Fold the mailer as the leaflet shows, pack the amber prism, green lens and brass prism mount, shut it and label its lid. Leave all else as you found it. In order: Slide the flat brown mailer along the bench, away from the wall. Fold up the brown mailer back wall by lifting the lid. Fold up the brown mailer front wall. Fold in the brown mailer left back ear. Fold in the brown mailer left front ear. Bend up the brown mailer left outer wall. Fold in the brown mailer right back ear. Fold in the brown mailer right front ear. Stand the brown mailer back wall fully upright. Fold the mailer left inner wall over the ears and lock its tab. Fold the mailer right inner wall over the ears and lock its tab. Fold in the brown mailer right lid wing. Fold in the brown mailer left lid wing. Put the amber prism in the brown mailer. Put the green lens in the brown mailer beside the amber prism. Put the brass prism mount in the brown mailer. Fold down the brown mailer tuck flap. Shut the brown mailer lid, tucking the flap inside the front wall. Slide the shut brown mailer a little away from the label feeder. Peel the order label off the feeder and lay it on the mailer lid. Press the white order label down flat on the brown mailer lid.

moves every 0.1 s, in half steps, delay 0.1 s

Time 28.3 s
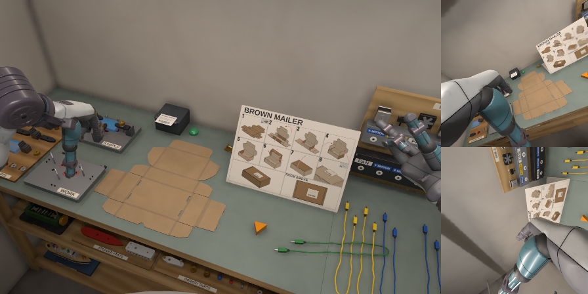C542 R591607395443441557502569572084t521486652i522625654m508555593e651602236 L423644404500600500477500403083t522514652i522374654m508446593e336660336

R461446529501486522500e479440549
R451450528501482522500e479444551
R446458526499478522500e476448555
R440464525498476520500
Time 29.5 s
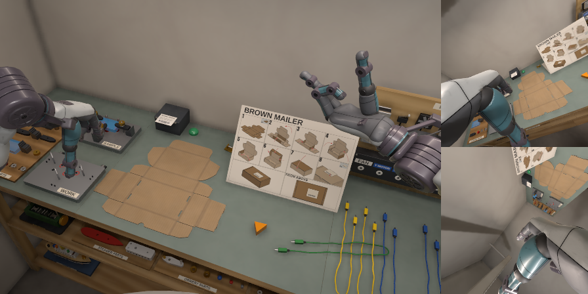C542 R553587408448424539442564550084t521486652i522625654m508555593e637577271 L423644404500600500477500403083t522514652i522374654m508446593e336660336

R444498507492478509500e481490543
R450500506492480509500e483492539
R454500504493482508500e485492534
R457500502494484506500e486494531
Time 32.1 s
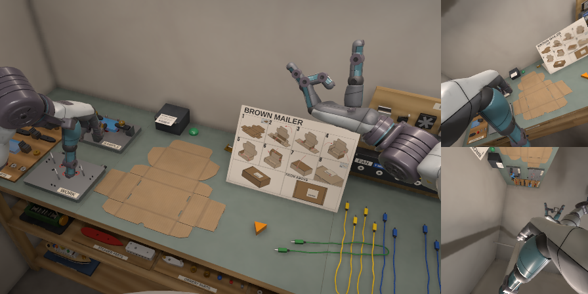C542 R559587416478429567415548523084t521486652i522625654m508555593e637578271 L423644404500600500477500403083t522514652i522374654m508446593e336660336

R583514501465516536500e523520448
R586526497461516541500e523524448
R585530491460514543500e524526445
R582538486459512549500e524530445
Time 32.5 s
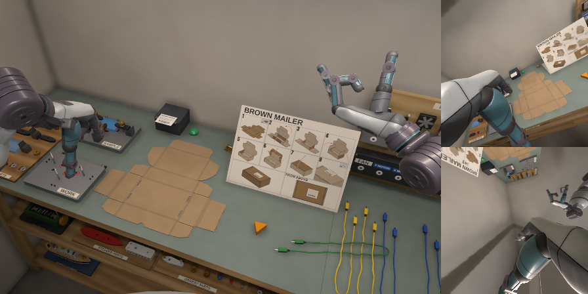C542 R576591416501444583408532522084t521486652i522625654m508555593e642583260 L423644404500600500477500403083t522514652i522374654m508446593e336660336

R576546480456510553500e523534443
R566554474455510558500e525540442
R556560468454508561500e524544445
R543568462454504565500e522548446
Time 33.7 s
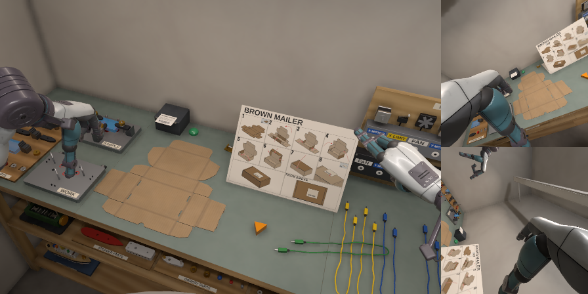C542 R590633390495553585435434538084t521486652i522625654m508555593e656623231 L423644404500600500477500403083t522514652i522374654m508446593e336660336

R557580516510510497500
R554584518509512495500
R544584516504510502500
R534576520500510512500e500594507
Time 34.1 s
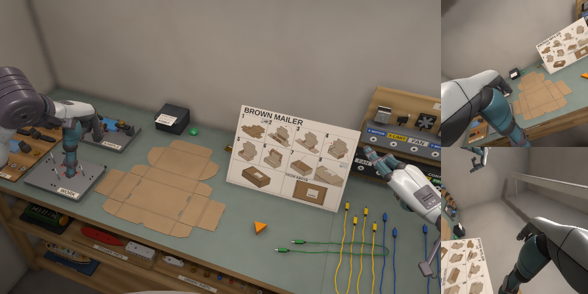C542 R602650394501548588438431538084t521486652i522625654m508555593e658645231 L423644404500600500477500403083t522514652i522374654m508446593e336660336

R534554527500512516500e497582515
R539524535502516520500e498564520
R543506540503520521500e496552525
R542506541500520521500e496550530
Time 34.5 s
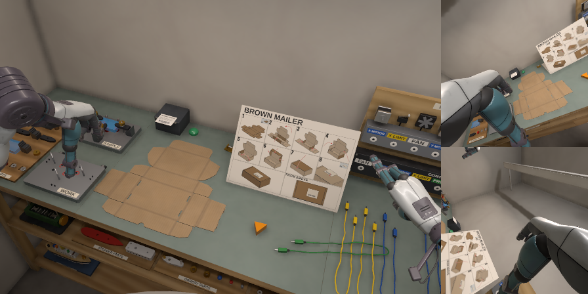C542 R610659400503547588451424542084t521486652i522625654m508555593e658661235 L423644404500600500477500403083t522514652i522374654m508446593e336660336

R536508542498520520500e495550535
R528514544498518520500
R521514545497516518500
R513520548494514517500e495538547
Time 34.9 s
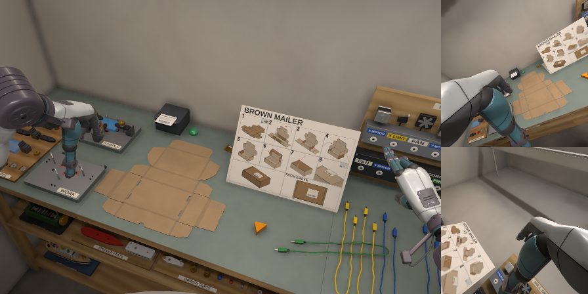C542 R617661409507549587469418549084t521486652i522625654m508555593e657670243 L423644404500600500477500403083t522514652i522374654m508446593e336659336

R505518548491512517500e493538552
R495524547490510515500e490538554
R487522546489508513500e490532554
R482522545488506511500e489526557
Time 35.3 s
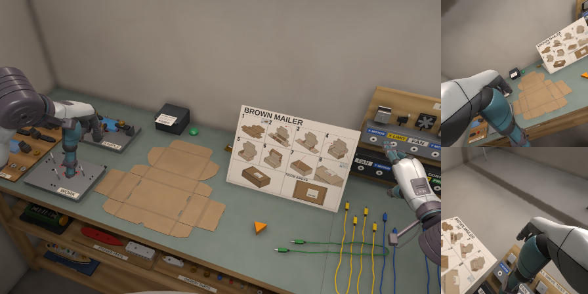C542 R618666419508556583483419556084t521486652i522625654m508555593e655677254 L423644404500600500477500403083t522514652i522374654m508446593e336659336

R475524544485504511500e490518559
R472518544484502509500e490512559
R471514542483502510500e490508559
R471510537483504510500e490504559
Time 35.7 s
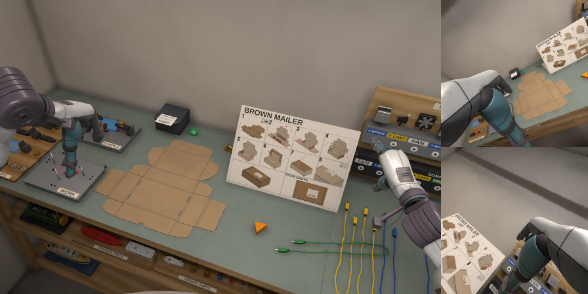C542 R612671428505565576490425565084t521486652i522625654m508555593e652681267 L423644404500600500477500403083t522514652i522374654m508446593e336660336

R471506533482504508500e489500557
R468506528479502507500e488496555
R464506525481498506500
R460504523480496505500
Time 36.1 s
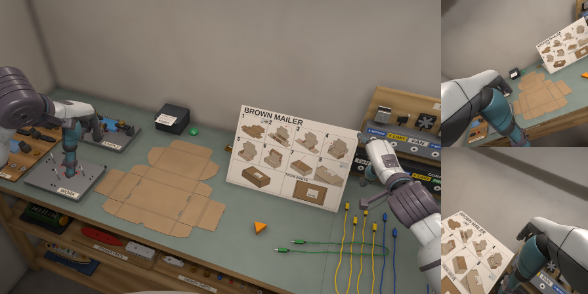C542 R606673435502575566496434575084t521486652i522625654m508555593e650680279 L423644404500600500477500403083t522514652i522374654m508446593e336659336

R458504519481496504500
R459500517481496504500
R459500512482496501500
R459496509484494500500e490482543
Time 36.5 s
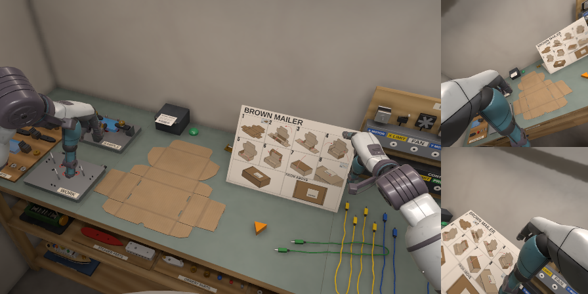C542 R597675438498584555495445584084t521486652i522625654m508555593e647678289 L423644404500600500477500403083t522514652i522374654m508446593e336659336

R460498507484494500500e491480537
R464498505485494502500e492482534
R465496504487494501500e492484530
R469498502487494498500
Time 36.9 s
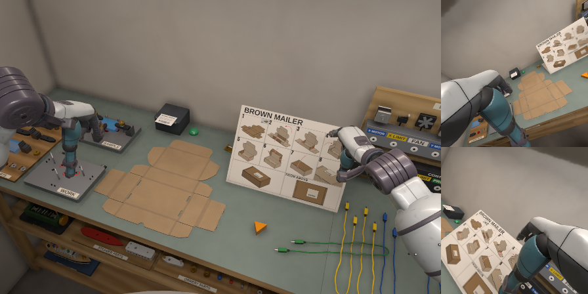C542 R589675439496589545492455589084t521486652i522625654m508555593e645674297 L423644404500600500477500403083t522514652i522374654m508446593e336660336

R470492501490494499500
R474498499490494499500
R479496500493494500500
R484498500493496500500e496486516
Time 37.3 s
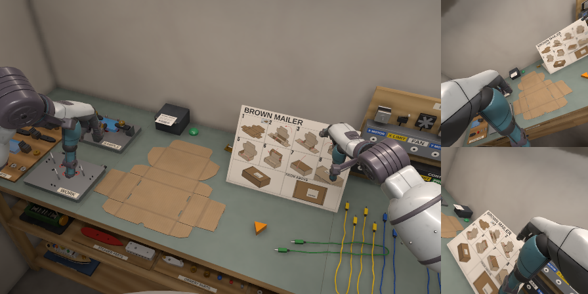C542 R582674439495592538487462592084t521486652i522625654m508555593e643672302 L423644404500600500477500403083t522514652i522374654m508446593e336660336

R486498499495496499500
R488496500496498500500
R493500500497498499500
hold
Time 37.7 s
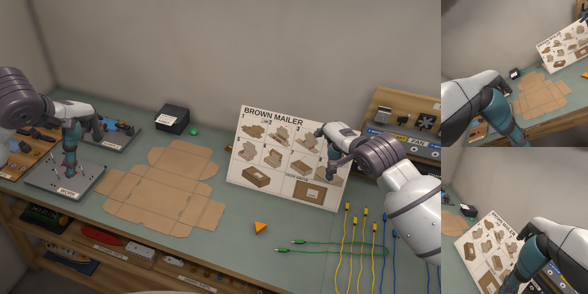C542 R580674439494594534485465593084t521486652i522625654m508555593e643671304 L423644404500600500477500403083t522514652i522374654m508446593e336660336

hold
hold
R499498498t500503501i499496501 L529514527503504498500t500497501i500504501
R499498498498500501500t500506501i499493500 L556528553510510497500t500494501i500507500
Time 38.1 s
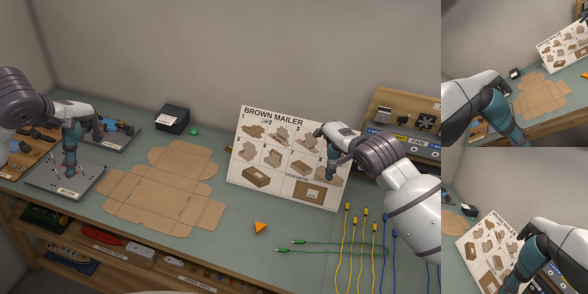C542 R579674438495594534485466593084t521486652i522625654m508555593e643671304 L423644405500600500477500403083t522514652i522375654m508446593e338661338

Rt500510501i500490500 L571538568511514496500t500490501i500509500
R502502503t500511500i500491499 L571536568511512496500t500489501i500509499
Rt500511500i500492499 L570536566511512496500t499489500i499508499
Rt500510500i500491500 L567534565513512495500t499490500i499509500
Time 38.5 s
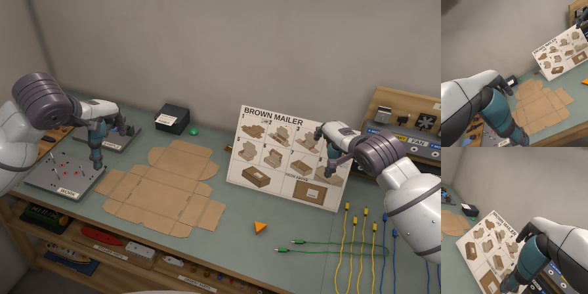C542 R580674438494594533485466593065t522498653i521613655m508555593e643670304 L438652419503600507468508405065t522502653i522387655m508446593e348670349

Rt500510500i500490500 L566534563512512493500t500489500i500510500
Rt500511500i500489500 L567536565512512493500t500489500i500511500
Rt500511500i500489500 L570536566513512495500t500489500i500511500
Rt500511500i501489500 L570536566513514495500t500490500i500511500
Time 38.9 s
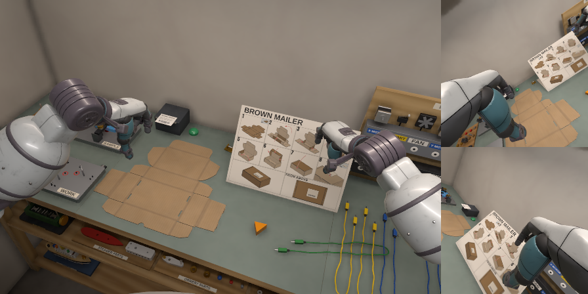C542 R579673438495594533485466593046t522511653i521600654m508555593e643670304 L452659433508599514460516410046t521489653i521400654m508446593e358678356

Rt500511500i501489500 L568536567513514495500t500490500i501511500
Rt500510500i501489500 L567536565513512495500t500491500i501511500
Rt500510500i501489500 L569536564513512495500t500490500i501511500
Rt500509500i501490500 L570536566512512493500t500490500i501510500e547530522
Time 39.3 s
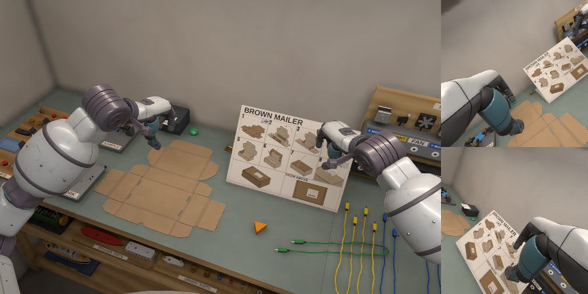C542 R579673438494594533485466593027t522524653i523587655m508555593e643670304 L467666446513597521452525416027t521477653i522413655m508446593e369685363

Rt500510500i500496500 L568536567512512493500t500490500i500505500
Rt500510500i500497500 L563532561513512495500i500501500
Rt500506499i501493499m500500499 L541522539t501493498i501509498m500500499
Rt500499500i500499500m500499500 L515508514505502497500t500499500i500501500m501500500
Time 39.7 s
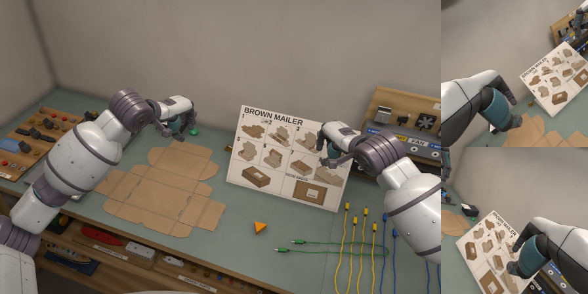C542 R580674438494594533485466593012t522535653i523580655m508555593e643670304 L481673460518595527446532422013t521466653i523419655m508446593e378689367

Rt499500500 Lt500498500i500501500
Rt500505499i500497499 L496500498t500495499i500503499m500500499
Rt501516496i502486496m500500496 Lt501484496i502515496m500500496
Rt500501500i500501500m500501500 Lt500499501i500499501m499500500
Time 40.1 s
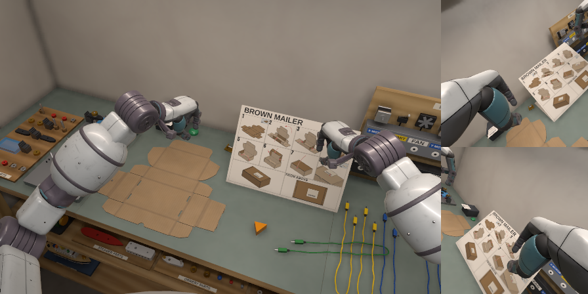C542 R579673438494594533485466593006t521538652i524575654m508554593e643670304 L481674460519594528447534423006t522461652i524425654m509446592e378690366

Rt500502500i500499500m500501500 Lt500497500i500501500m499500500
R501502502t499493503i498509503m500500502 L501500502t499507502i498490502m500500503
Rt500496501
R500500500 Li499495501
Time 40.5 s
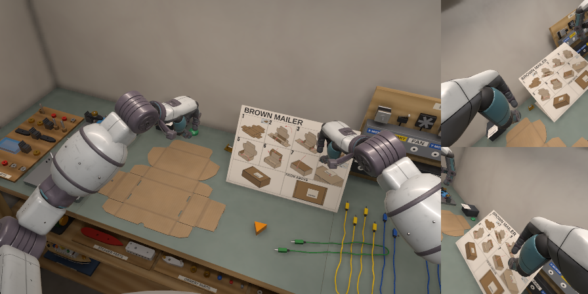C542 R580674438494594533485466593005t521540653i524576654m508555592e643671304 L482674461519594528447534423003t521459653i524425654m508446592e378690366

hold
Ri500501500
hold
B499503499
B498506499
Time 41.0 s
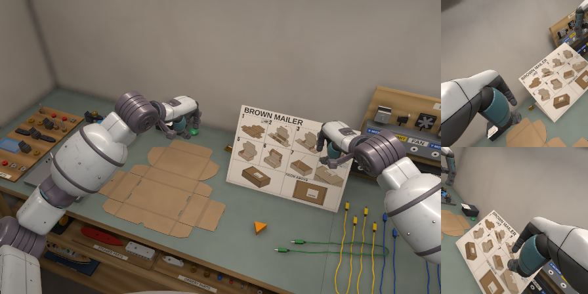C542 R580674438494594533485466593008t521538653i523578655m508554593e642670304 L482674461519594528446534423008t521462653i523422655m509446593e378690366

B497510498
B497513497
B496516496
B495519496
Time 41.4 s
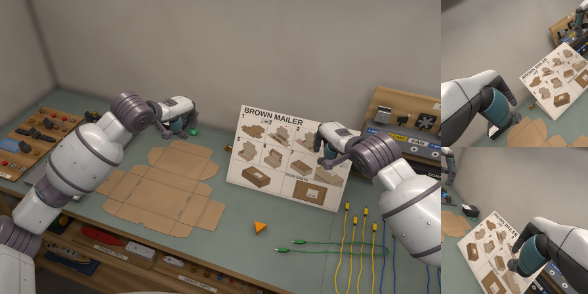C542 R576674437495594533486466593008t521538653i523578655m508554593e638670302 L478674460520594528446534423008t521462653i523422655m509446593e374690367

B494522495
B493525494
B492527494
B492530494
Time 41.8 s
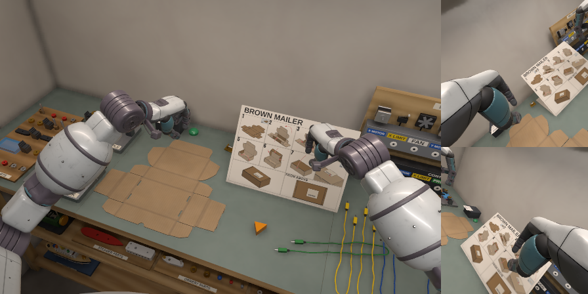C542 R567674435495594533487466593008t521538653i523578655m508554593e628671299 L470674460520594528445534424008t521462653i523422655m509446593e365690368

B491532493
B491534492
B490535492
B490537492
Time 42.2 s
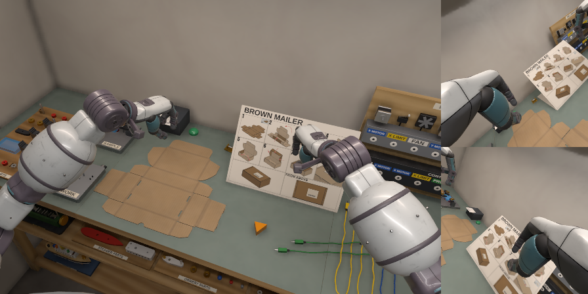C542 R558674433496594533489466593008t521538653i523578655m508554593e614670296 L461674460521594527443534425008t521462653i523422655m509446593e353690371

B489538491
B489539491
B489540491
B489541491
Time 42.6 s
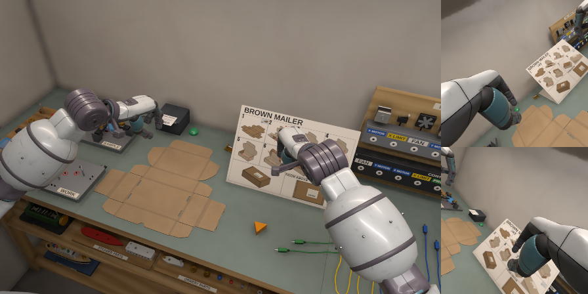C542 R545674430497594534491466594008t521538653i523578655m508554593e599670292 L449674459521594527441534427008t521462653i523422655m509446593e339690373

B489541491
B489540491
B489540491
B489540491
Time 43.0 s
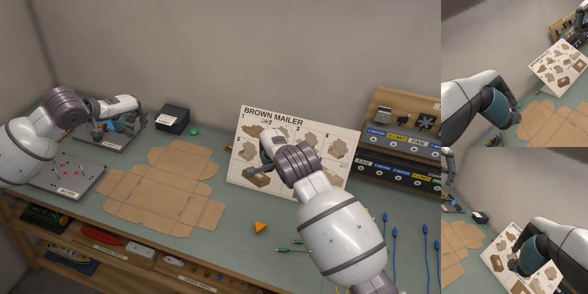C542 R532674428498594534494466594008t521538653i523578655m508554593e582670288 L437674460522594526439534428008t521462653i523422655m509446593e325690376

B490539491
B490537491
B490536492
B491534492
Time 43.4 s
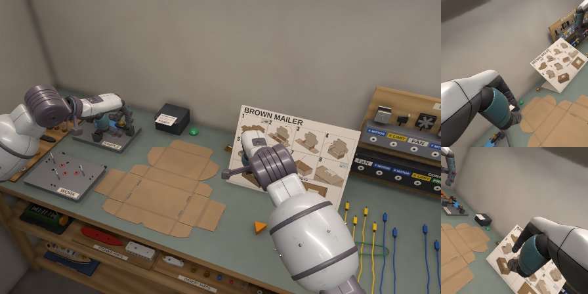C542 R520674426499594534496466594008t521538653i523578655m508554593e566671285 L426674461523594525437534430008t521462653i523422655m509446593e312690380

B491532493
B492530493
B492528494
B493526494
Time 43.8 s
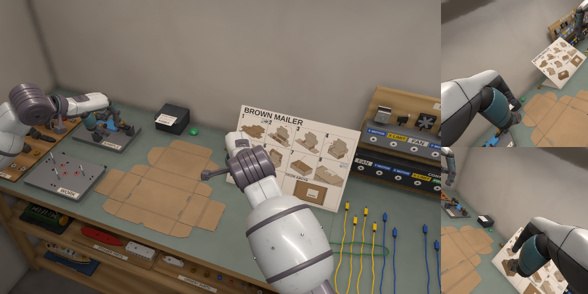C542 R511673425499594534498466594008t521538653i523578655m508554593e554670283 L417674461523594525436534431008t521462653i523422655m509446593e301690383

B493523495
B494520495
B495517496
B497514497
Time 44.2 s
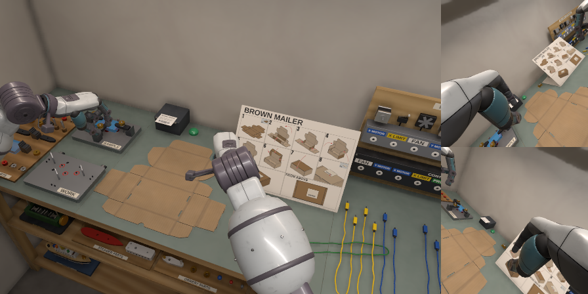C542 R504673424500594534500466594008t521538653i523578655m508554593e545670281 L411674461524594525435534432008t521462653i523422655m509446593e294690385

B497511498
B498507498
B499504499
hold
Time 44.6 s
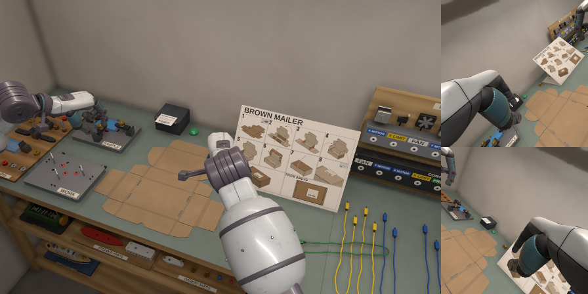C542 R501673424500594534500466594008t521538653i523578655m508554593e542670281 L408674462524594524435534433008t521462653i523422655m509446593e291690386

hold
hold
hold
hold
R497534523500498500500i500498500 L504536519t500499500
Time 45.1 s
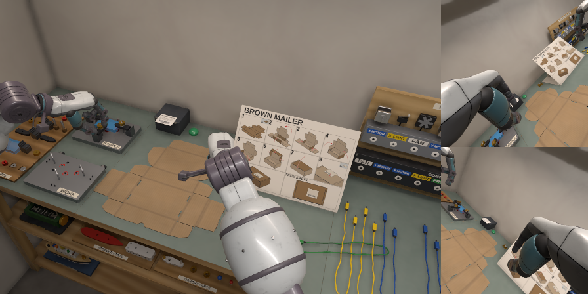C542 R502674424500594534500466594008t521538653i523578655m508554593e542670281 L409674462524594525435534433008t521462653i523422655m509446593e291690386

R495570544t500504500i501494500 L508572539t500495500i500504500
R494596559500496500500 L513598550500502500500
R498590561i501494500 L512594553500502500500t500495500i500504500
R495586556500498500500t500503500e477532532 L512590549t500496500i500504500
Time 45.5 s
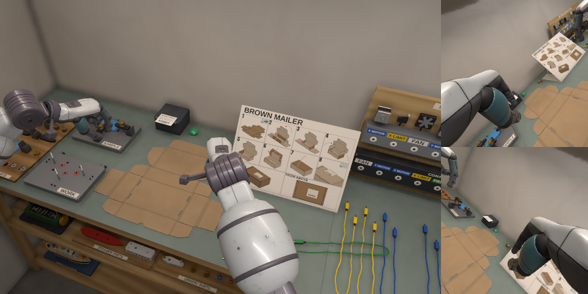C542 R501688433499594534498466594002t522541653i524573655m508554593e537678287 L411688469524594524434534433002t521458653i524425655m509446593e293696384

R493584552502496499500t500503501 L510588545t500497500i500504500
R495584551t500503501 L510588545t501497499i501503499m500500499
R494588554502496499500t500501500i500498500 L511590547502502499500t501490497i502510497m500500497
R495588556t500502500i500499500 L512590549t500501500i500501500m499500500
